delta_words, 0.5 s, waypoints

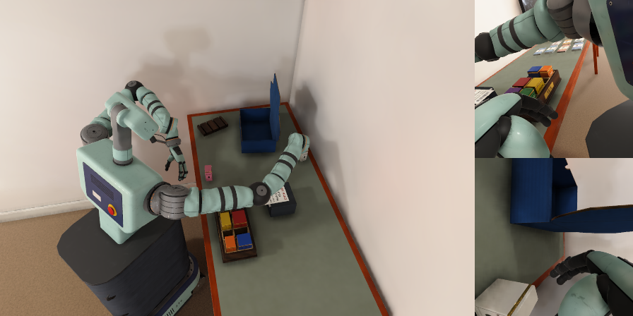R 288 1083 1034, 54 79 29, -46 -1 89, 70, tips 13 -2 104, 20 80 106, 5 80 106. L -271 1044 833, -30 87 -39, -80 0 60, 70, tips 13 2 104, 20 -80 106, 5 -80 106. Base. Camera 1956, 0 75 66, 100 0 0

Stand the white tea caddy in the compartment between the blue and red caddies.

R right 16 down 39 away 15 tipright 1 open 1t500500500m500500500 L right 0 open 1t500500500i500500500m500500500 B500500500
